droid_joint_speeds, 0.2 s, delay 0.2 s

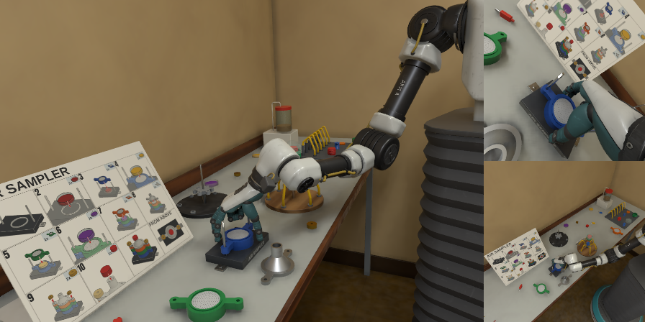R joints 21 13 75 -17 -72 50, 529 -410 41, -1 -2 -100, 63 -77 1, 89, tips 15 -5 124, 24 99 125, 6 99 126, -10 41 61, -22 40 55. Torso joints 401. Base. Camera 1035 204 461, -63 -72 -28, -74 67 -7

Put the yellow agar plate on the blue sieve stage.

[0.06, 0.08, 0.40, 0.07, -0.46, 0.01, 0.09, 0.000, 0.000, 0.000, 0.000, 0.000, 0.000, 0.000, 0.000, 0.000, 0.001, 0.001, 0.006, -0.001, 0.000, 0.007, 0.000, 0.000, 0.000, 0.00]
